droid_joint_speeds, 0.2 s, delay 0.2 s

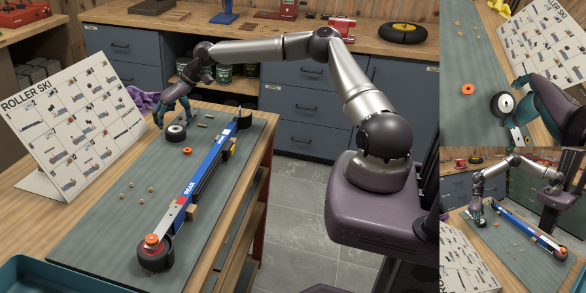R joints 58 73 74 70 -43 51 -43, 659 -158 76, 0 0 -100, 77 64 0, 79, tips 15 0 125, 23 93 127, 6 95 125, -10 40 66, -21 39 59. Torso joints 680. Base. Camera 176 784 676, 27 -79 -55, -94 -33 1

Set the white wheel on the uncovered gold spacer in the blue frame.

[0.00, 0.06, -0.04, 0.02, -0.02, -0.07, -0.02, 0.15, 0.000, 0.000, 0.000, 0.000, 0.000, 0.000, 0.000, 0.000, 0.000, 0.000, 0.000, 0.000, 0.000, 0.000, 0.000, 0.000, 0.000, 0.000, 0.00]
